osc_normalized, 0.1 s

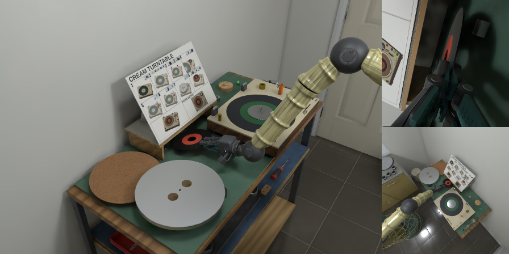R 1023 -77 68, 96 -4 -27, -27 1 -96, 1. Base. Camera 414 934 1042, 45 -66 -60, -83 -55 -1

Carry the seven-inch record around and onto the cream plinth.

[-0.075, 0.004, 0.000, 0.000, 0.000, 0.000, 0.99, 0.000, 0.000, 0.000]
